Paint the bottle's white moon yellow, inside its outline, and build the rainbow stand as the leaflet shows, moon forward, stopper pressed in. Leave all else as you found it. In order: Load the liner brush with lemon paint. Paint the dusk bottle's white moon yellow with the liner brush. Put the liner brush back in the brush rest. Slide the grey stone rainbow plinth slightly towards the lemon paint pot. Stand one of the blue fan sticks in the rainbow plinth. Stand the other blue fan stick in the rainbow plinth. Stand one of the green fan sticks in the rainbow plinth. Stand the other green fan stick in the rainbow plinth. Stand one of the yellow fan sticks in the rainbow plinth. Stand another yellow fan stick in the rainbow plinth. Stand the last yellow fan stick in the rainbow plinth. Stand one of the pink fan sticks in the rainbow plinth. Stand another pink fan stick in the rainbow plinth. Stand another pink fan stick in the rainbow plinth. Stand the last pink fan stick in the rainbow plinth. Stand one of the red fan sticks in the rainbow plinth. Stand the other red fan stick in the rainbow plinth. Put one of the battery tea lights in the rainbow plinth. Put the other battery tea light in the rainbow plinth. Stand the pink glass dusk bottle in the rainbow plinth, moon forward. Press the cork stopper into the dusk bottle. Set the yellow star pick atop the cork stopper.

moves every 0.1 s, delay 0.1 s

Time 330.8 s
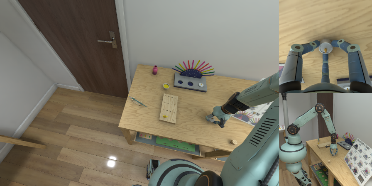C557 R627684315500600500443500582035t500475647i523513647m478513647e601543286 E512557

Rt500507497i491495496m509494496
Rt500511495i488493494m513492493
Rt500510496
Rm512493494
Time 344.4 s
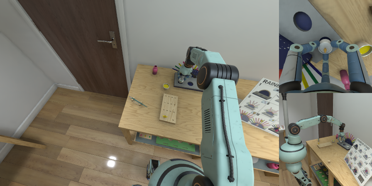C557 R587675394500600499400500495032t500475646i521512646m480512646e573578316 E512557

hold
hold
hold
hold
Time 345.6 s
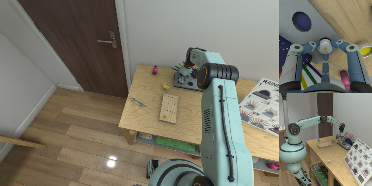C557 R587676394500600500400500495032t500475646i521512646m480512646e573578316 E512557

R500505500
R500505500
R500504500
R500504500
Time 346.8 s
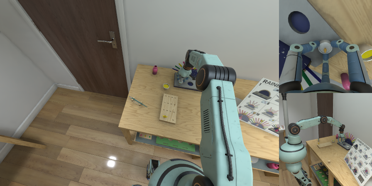C557 R587680394500600500400500495032t500475646i521512646m480512646e573581316 E512557

Rt500508497i490495496m509494496
Rt500503499i496498498m504497498
Rt500499500i501500500m499500500
Rt500497500i503501500m498501500
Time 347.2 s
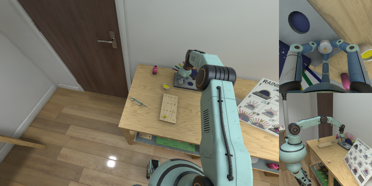C557 R587680394500600500400500495033t500475646i521512646m480512646e573581316 E512557

Rt500496500i504502500m496502500
Rt500494500i506504500m494504500
Rt500497500m494503500
Ri504503500
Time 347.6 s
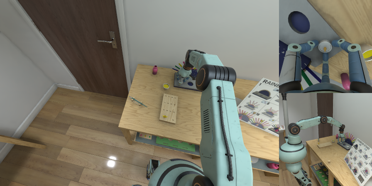C557 R587680394500600500400500495039t500471646i524513646m477514646e573581316 E512557

R500500500
R499491500500501501500i502502500m499500500
R498480500t500503500i498499500m502499500
R489472501500507500500t500504500m504498500
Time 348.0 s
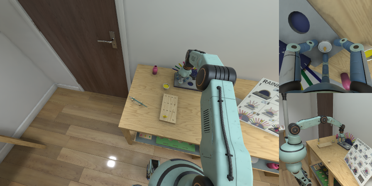C557 R587679394500600500400500495048t500469646i528516646m472516646e573580316 E512557

R477469501500514500500t500504500i497498500
R465468502500520500500i497498500m503498500
R458472502500525500500i497498500
R453478502500528500500t500502499m503498499
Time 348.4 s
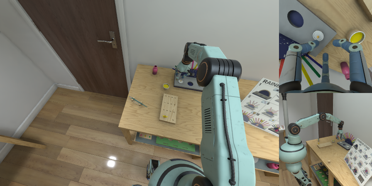C557 R578666395500600500401500514040t500473646i526515646m476514646e568570314 E512557

R452484503500528501500t500500501m501500500
R452490503500529501500t500502499i498499499m503499499
R451493503500529501500t500499501i499500501m499500501
R453494503500527500500i500500501m499500501
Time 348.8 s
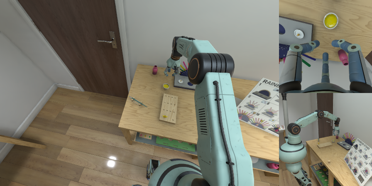C557 R558658396500600501416500554036t500474646i523513646m478513646e557565314 E512557

R456495503500526500500
R464496502500522501500
R474497501500516501500
R487498500500509501500
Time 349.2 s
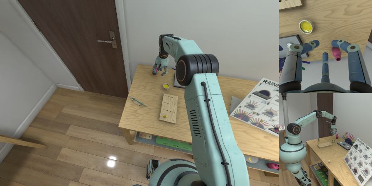C557 R539656397500600500441500581038t500473647i523513647m477513647e548567314 E512557

R495499500
hold
hold
hold
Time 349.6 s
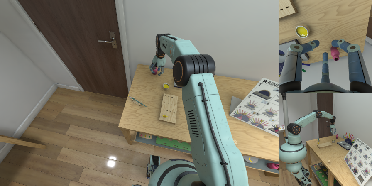C557 R535655397500600500448500585038t500473647i523513647m477513647e546567314 E512557

hold
B507501500
B521504500
B536507500
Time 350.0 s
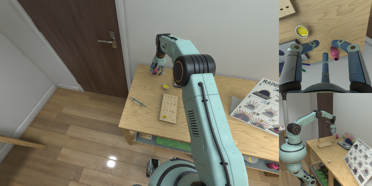C557 R536655397500600501448499585038t500473647i523513647m477513647e546567315 E512557

B547509500
B549510500
B545509500
B532506500
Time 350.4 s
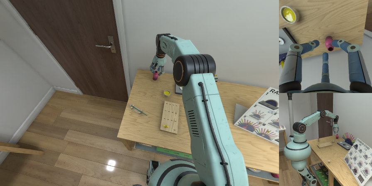C557 R536655397500600501448499585038t500473647i523513647m477513647e546567316 E512557

B515503500
hold
hold
hold
